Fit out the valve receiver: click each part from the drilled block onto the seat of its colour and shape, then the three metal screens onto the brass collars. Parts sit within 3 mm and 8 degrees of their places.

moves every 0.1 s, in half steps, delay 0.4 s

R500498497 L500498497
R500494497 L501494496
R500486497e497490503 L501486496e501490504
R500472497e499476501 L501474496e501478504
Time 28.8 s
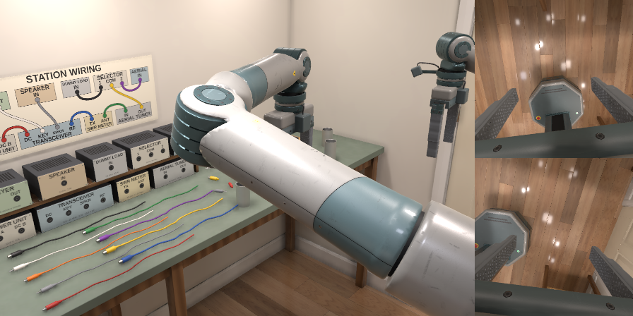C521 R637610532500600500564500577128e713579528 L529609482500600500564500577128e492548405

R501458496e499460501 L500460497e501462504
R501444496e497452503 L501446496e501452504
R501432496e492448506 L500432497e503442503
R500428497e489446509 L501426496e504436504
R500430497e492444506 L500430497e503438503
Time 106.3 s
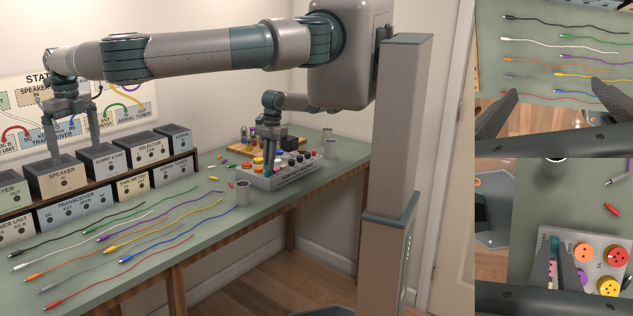C521 R526669640492599492430500571011e598616697 L386611541500600500550500586128e447534481

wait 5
R503498500500500500510
R503498500500500500509
hold
R503486503
R503468506
R507448524499504499500
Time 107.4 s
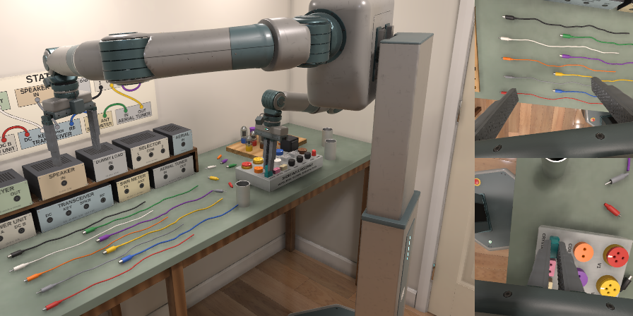C521 R526669640492599492430500571021e598616697 L386612541500600500550500586128e447534481

R516436549499512499500
R526440582497522497500
R535454613499534496500
R542470631500542494500
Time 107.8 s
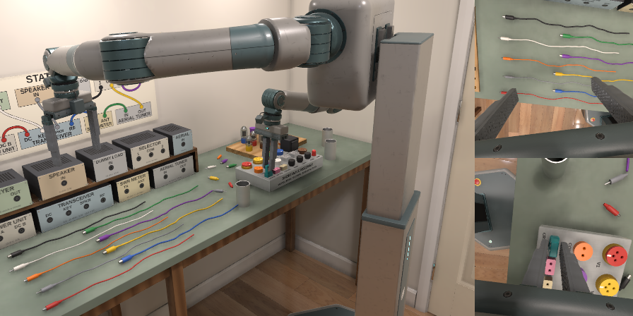C521 R526666641492599492430500571020e597615698 L386612541500600500550500586128e447534481

R543484638500546494500
R543494636500550494500
R540498630500550494500
R539498626500552494500
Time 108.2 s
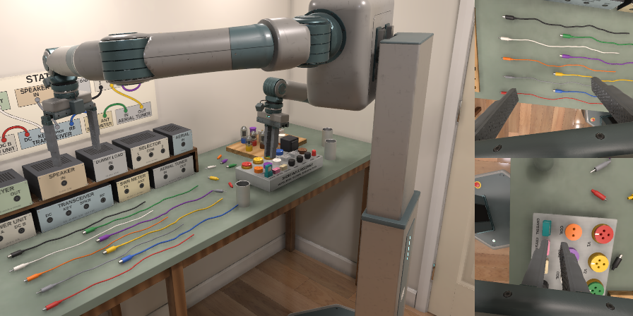C521 R529658651492599492437501578020e602609704 L386612541500600500550500586128e447534481

R537500621500552494500
R536500617500552494500
R536500614501552496500
R535498613501552496500
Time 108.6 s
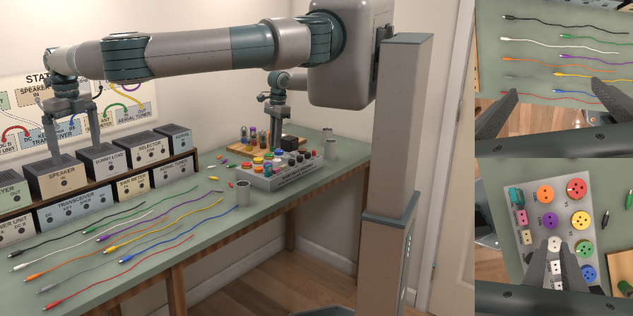C521 R536656674494600493462504593020e619597713 L386611541500600500550500586128e447534481

R535500613503552494503
R535500613503550494500
R535500613503550494500
R536500614501552496500
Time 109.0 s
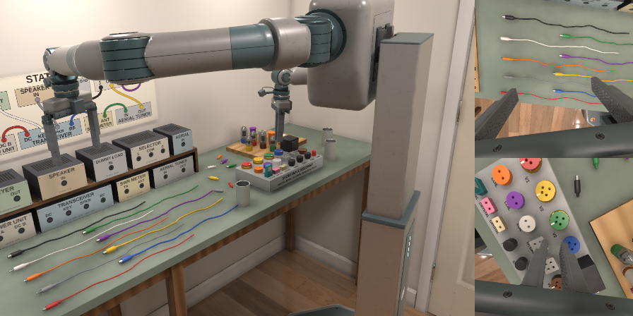C521 R541657692495600495490505599020e628589717 L386611541500600500550500586128e447534481

R537500619501552496500
R539500623503552497500
R542502628504552496500
R540510633504550496500
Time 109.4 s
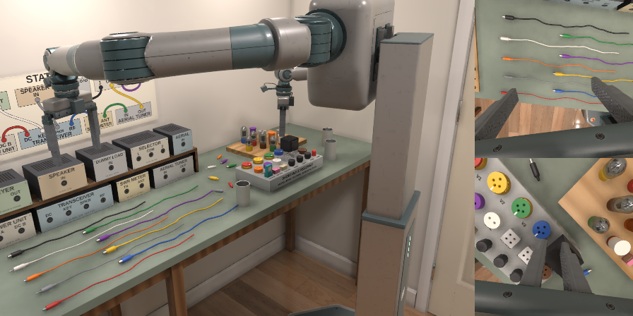C521 R546657710497600497517504598023e634583719 L386611541500600500550500586128e447534481

R542518637503548497500
R540534630503542497500
R536552617504536499500
R527564586504526499500
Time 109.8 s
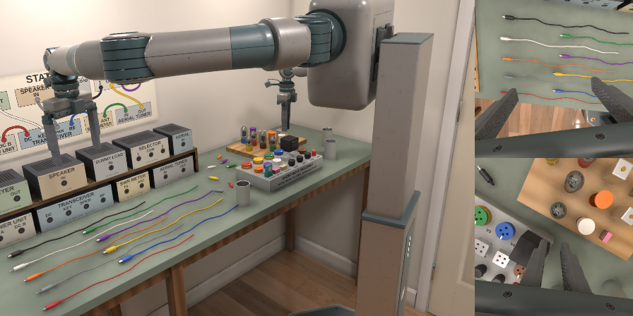C521 R551657727498600498541503591023e637579720 L386611541500600500550500586128e447534481

R519566552
R510554524
hold
hold
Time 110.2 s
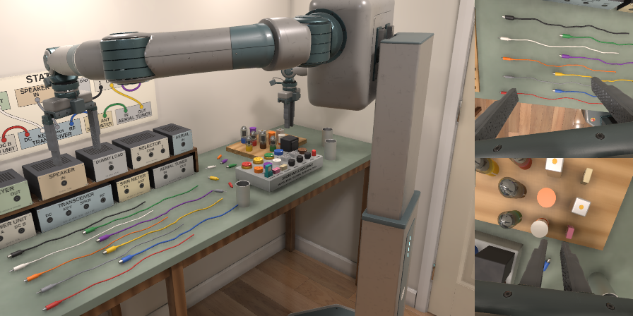C521 R557662747500600499561501579023e636578720 L386611541500600500550500586128e447534481

hold
R501500499500500500500
hold
hold
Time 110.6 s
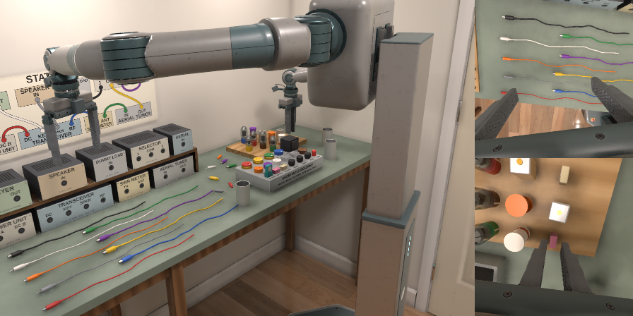C521 R559671754500600500567500575023e634582719 L386611541500600500550500586128e447534481

R501502499
R500518497500506500500
R500538497500510500500
R500550497500510500500
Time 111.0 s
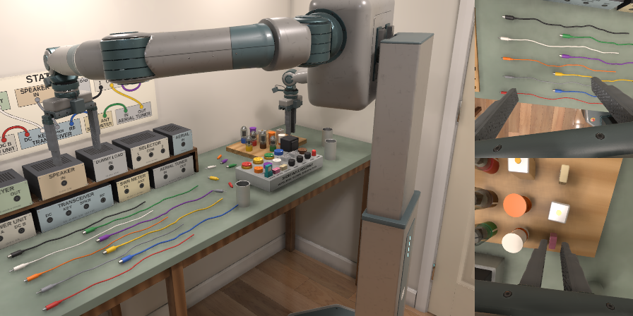C521 R559672754500600500567500575023e634583719 L386611541500600500550500586128e447534481

R501552499
R501538499
R501520499
hold
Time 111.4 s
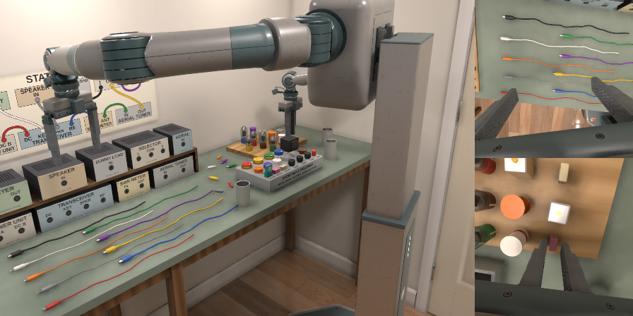C521 R559676754500600500569500572023e633586718 L386611541500600500550500586128e447534481

hold
hold
hold
hold
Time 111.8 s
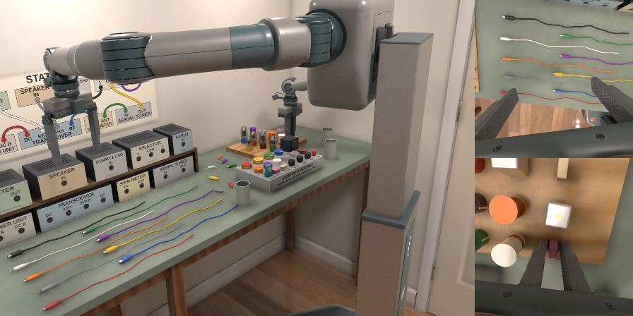C521 R559681754500600500570500571023e631588717 L386611541500600500550500586128e447534481

hold
R500498497
hold
hold
R501498499500500500476
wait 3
R501488499
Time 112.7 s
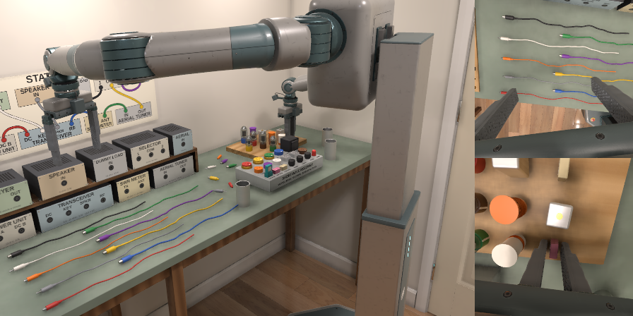C521 R558681754500600500570500571012e631588717 L386611541500600500550500586128e447534481

R501470499
R501442499
R501414499
R498390484500496500500
R494378460500490500500
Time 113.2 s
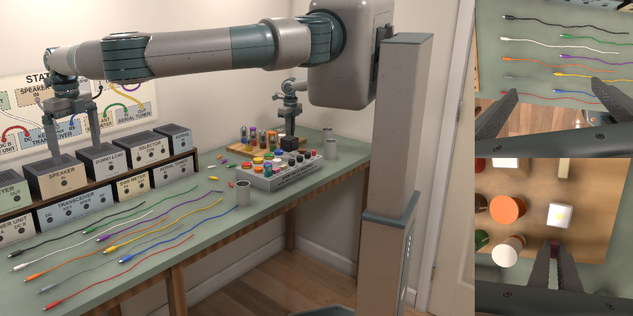C521 R558680754500600500570500571011e631588717 L386611541500600500550500586128e447534481

R485384427500478500500
R478402391500464500500
R471428364497450500500
R467452346497440500500
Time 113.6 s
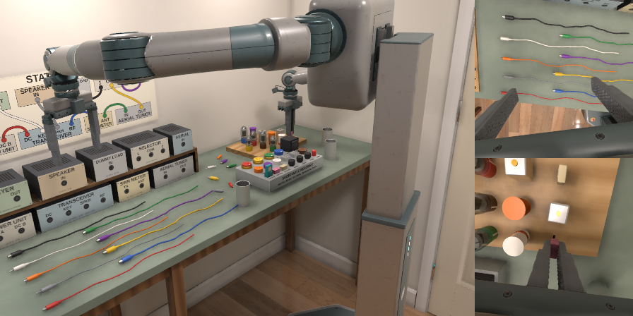C521 R558668753500600500570500572011e635580720 L386611541500600500550500586128e447534481

R465470339497432500500
R465484333497426500500
R464494332497422500500
R462500331500418500500
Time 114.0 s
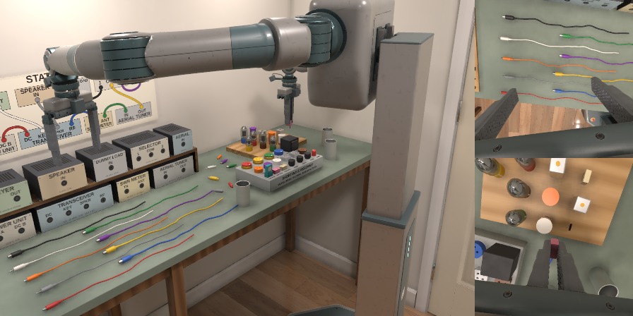C521 R555654740500600501558499582011e638575721 L386611541500600500550500586128e447534481

R464504332500416500500
R464506332500416500500
R464508332497418500500
R462508333497422500500
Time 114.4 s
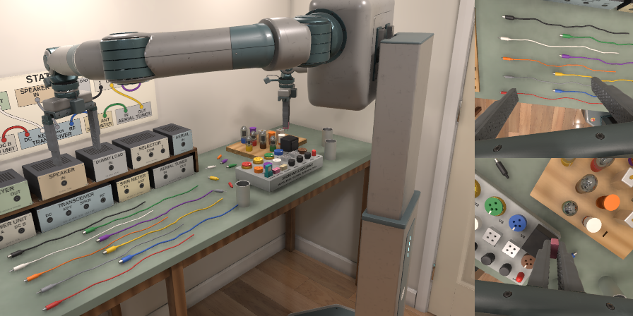C521 R549651712500600500518500598011e632582720 L386611541500600500550500586128e447534481

R462508333497426500500e387570467
R464510335500430500500e373552472
R465518345500440500500e371538474
R471528362500450500500e387540464
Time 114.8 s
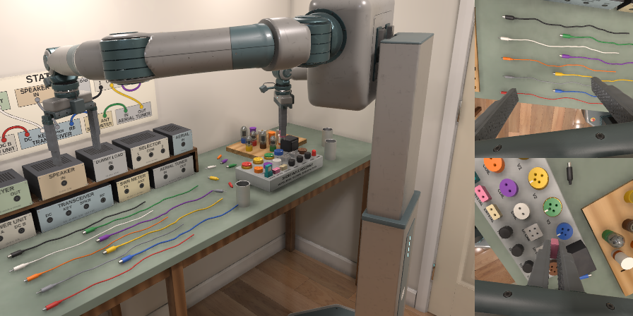C521 R543652686500600500473500596011e620593716 L386611541500600500550500586128e447534481

R478540391499464501500e419542459
R487546425499476501500
R494542455499486501500
R500528477
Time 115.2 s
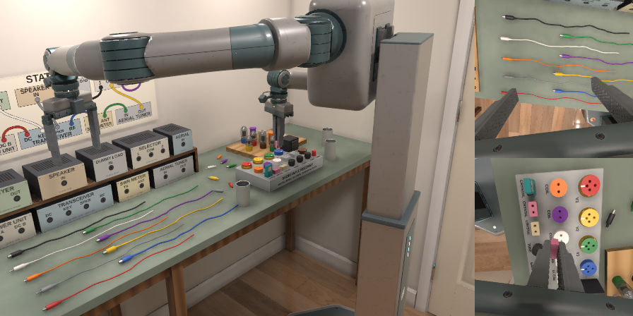C521 R536654661500600501441500581011e600601711 L386611541500600500550500586128e447534481

hold
hold
hold
hold
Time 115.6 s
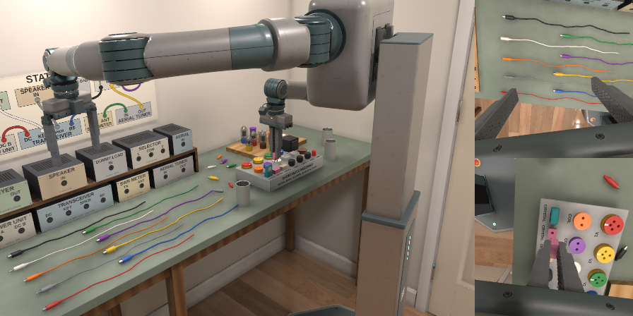C521 R534661649500600500430500572011e595607706 L386612541500600500550500586128e447534481

hold
hold
R503498503
hold
hold
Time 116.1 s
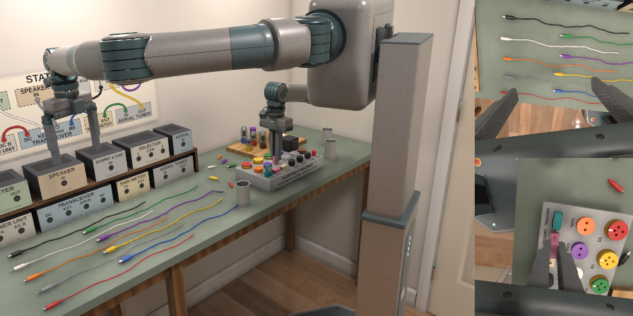C521 R534662648500600500430500571011e595607706 L386612541500600500550500586128e447534481

hold
R503510503
R503520503
R504526501
R503524500
R503522500
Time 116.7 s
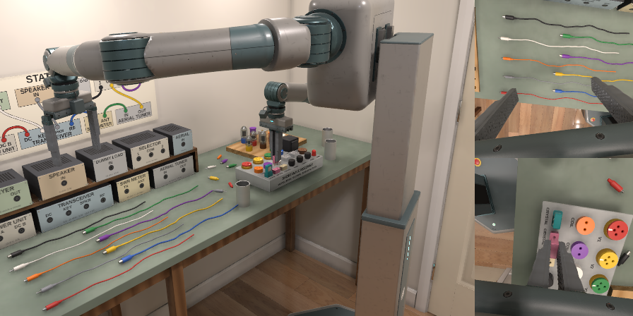C521 R534662648500600500430500571011e595607706 L386612541500600500550500586128e447534481

R503524500
R503528500
R501534501
R501528501
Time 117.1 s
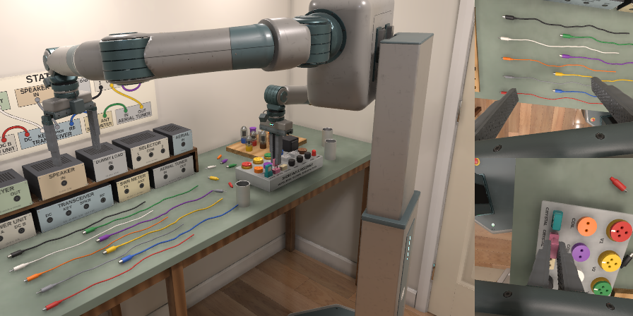C521 R534666648500600500430500571011e596608705 L386612541500600500550500586128e447534481

R501532501
R501534501
hold
hold
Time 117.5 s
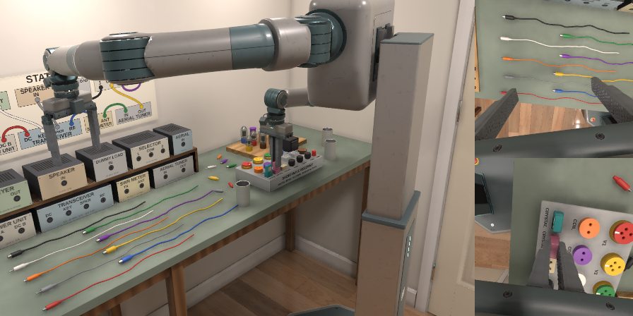C521 R534668648500600500430500571011e597608705 L386611541500600500550500586128e447534481

hold
hold
hold
R501514501
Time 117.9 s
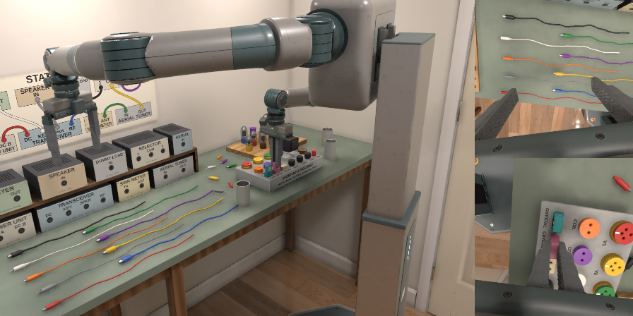C521 R534669648500600500430500571011e597608705 L386611540500600500550500586128e446534481

R501500501
R501496501
hold
hold
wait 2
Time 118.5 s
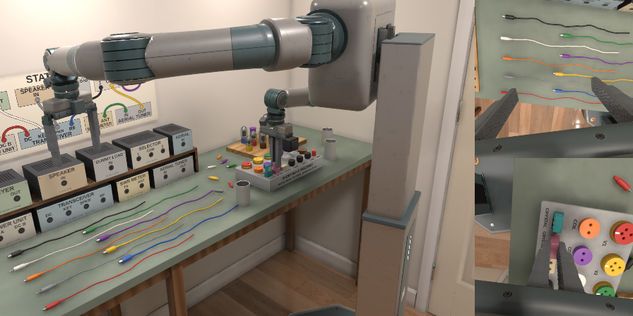C521 R534669648500600500430500571011e597608705 L386612541500600500550500586128e446535481

hold
R503498500
hold
hold
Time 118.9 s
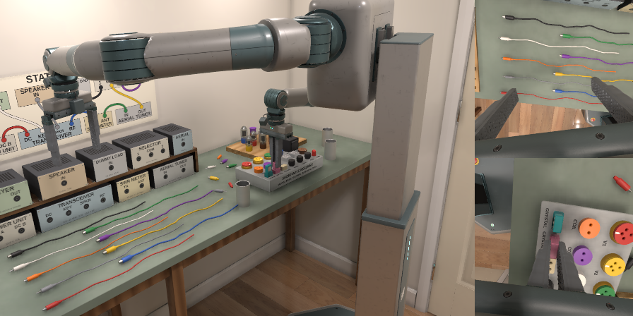C521 R534669648500600500430500571011e597608705 L386611541500600500550500586128e447534481

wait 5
R503498500500500500510
R503498500500500500509
hold
R501486501
R500466503
R502446521500504500500
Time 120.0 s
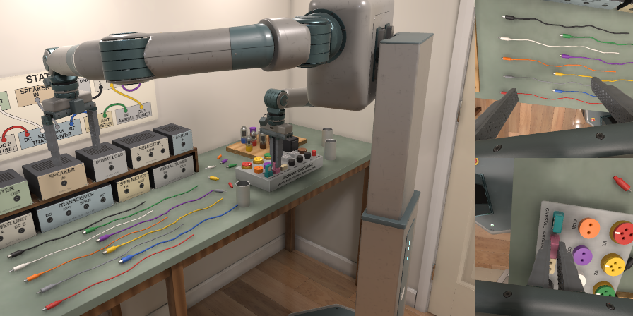C521 R534669648500600500430500571021e597608705 L386611541500600500550500586128e447534481

R503434548500510500500
R506440585500520500500
R506454616500530500500
R506472639500538500500
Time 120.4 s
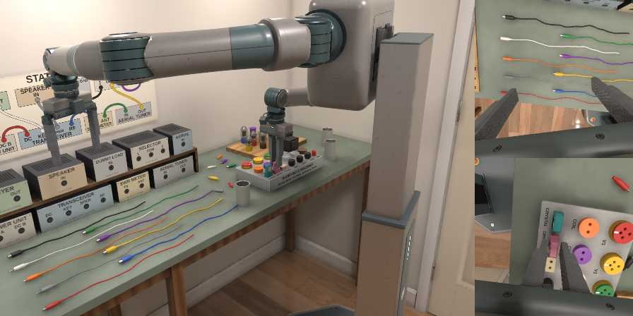C521 R534666648500600500430500571020e596607706 L386612541500600500550500586128e447534481

R507488650500546500500
R507496653500550500500
R507500647500552500500
R506500641500552500500
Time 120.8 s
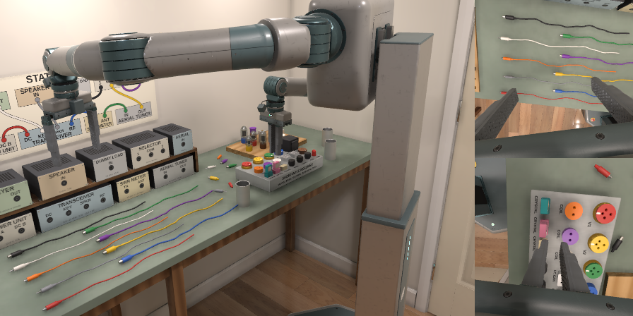C521 R534657661500600500438500579020e603598714 L386612541500600500550500586128e447534481

R505500637501552501500
R504500633501552501500
R505500629501554501500
R506502627501554501500
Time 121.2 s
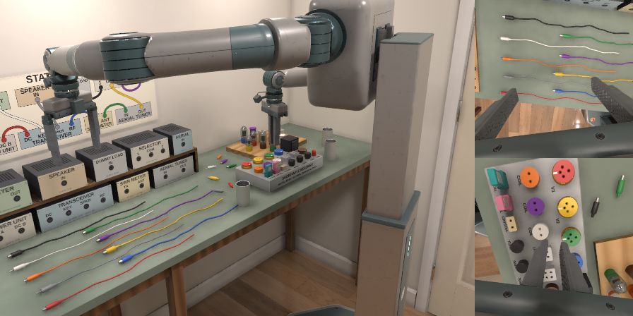C521 R535657684500600500461501592020e613589719 L386611541500600500550500586128e447534481

R506502624500554500503
R505502626503552500500
R505500626503552500500
R505500629503552500500
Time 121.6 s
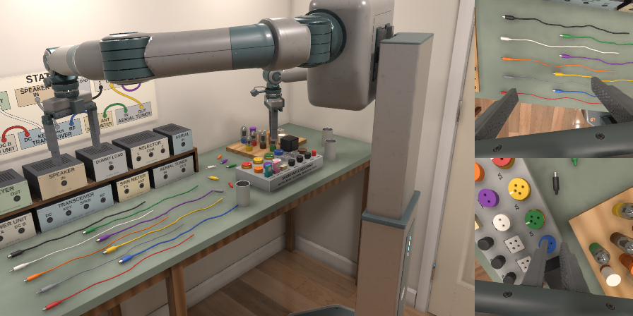C521 R535657705500600499488501599020e619584722 L386611541500600500550500586128e447534481

R505500631501554501500
R505502637500554500500
R505504643501552501500
R507510647501550501500
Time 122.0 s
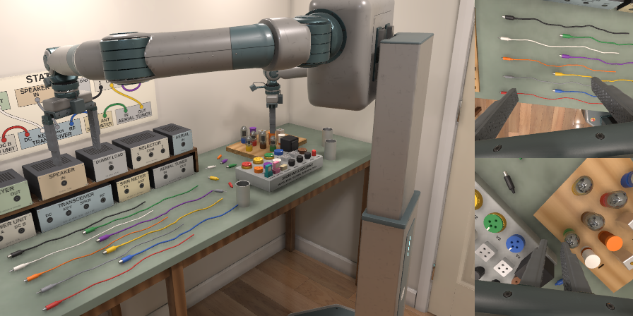C521 R535658724500600500517500599023e620581723 L386611541500600500550500586128e447534481

R505518648503548500500
R505530643503544500500
R505548629503538500500
R505558598503528500500
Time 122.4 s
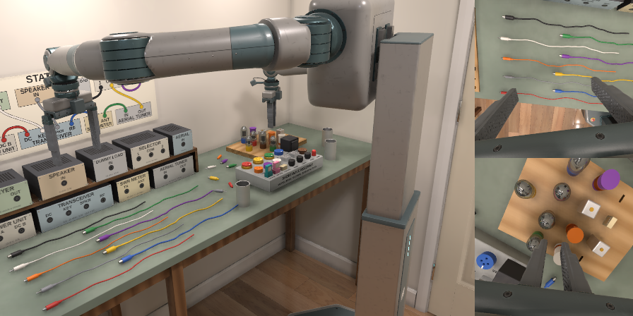C521 R536658746500600499544501590023e617580724 L386611541500600500550500586128e447534481

R503562562
R503550534
hold
hold
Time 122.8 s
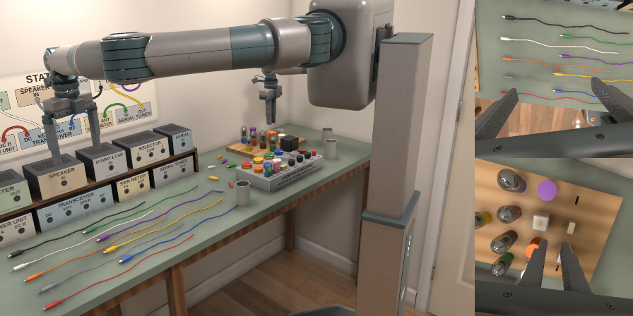C521 R536662766500600499562501578023e610582724 L386611541500600500550500586128e447534481

R503504500
R501500499500500500500
R501500499
hold
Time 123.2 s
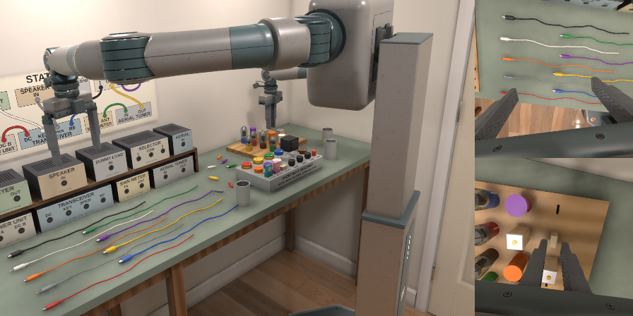C521 R537671774500600499568500574023e602585722 L386611541500600500550500586128e447534481

hold
hold
hold
hold
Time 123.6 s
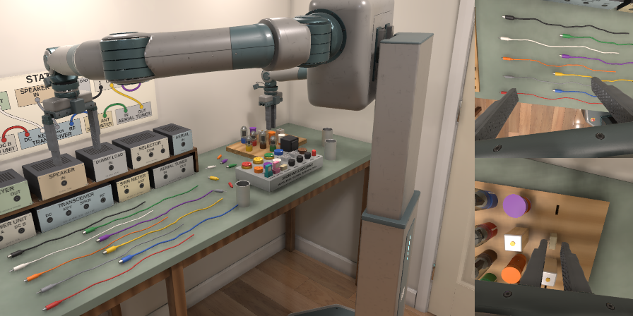C521 R537672774500600500568500574023e602585722 L386611541500600500550500586128e447534481

R501496496
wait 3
R501502499
R501518499500506500500
R500538497500510500500
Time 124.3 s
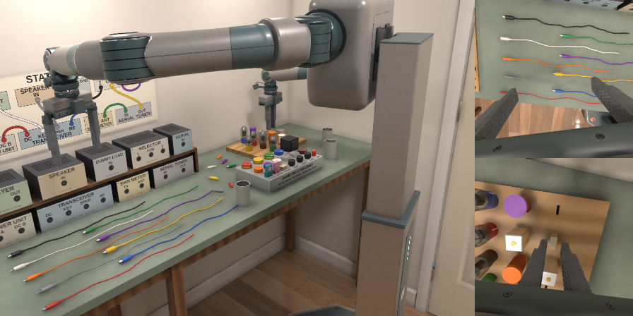C521 R537671774500600500568500574023e602585722 L386611541500600500550500586128e447534481

R500550497
R500552497
R503538497
hold
hold
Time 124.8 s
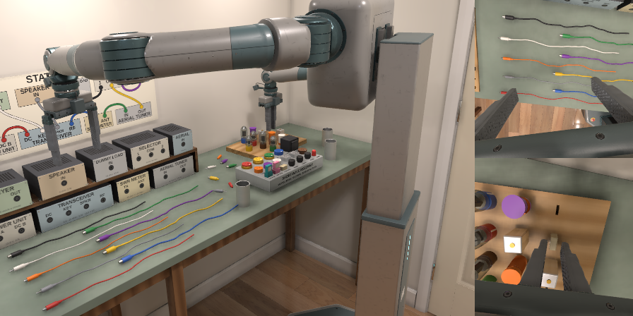C521 R536675774500600500570500572023e600587721 L386611541500600500550500586128e447534481

hold
R501498499
hold
R501498499500500500476
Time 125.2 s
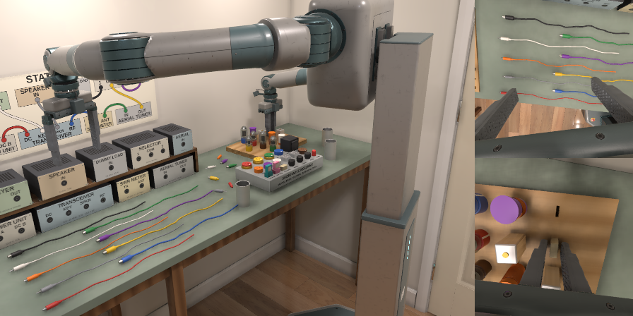C521 R536681774500600499571500571023e598589720 L386611541500600500550500586128e447534481

hold
hold
hold
R501494499
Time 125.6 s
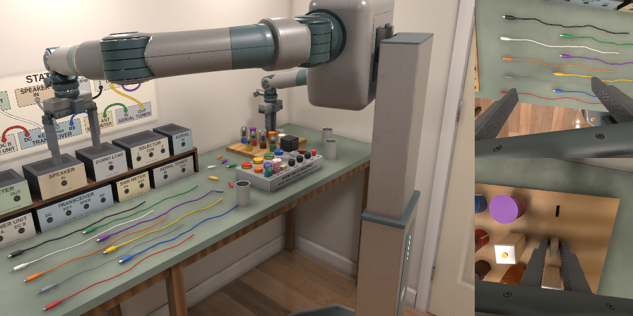C521 R536681774500600500571500571022e598589719 L386611541500600500550500586128e447534481

R501478499
R501456499
R501424496
R503400489e535460524
R503386463500492500500e554454525
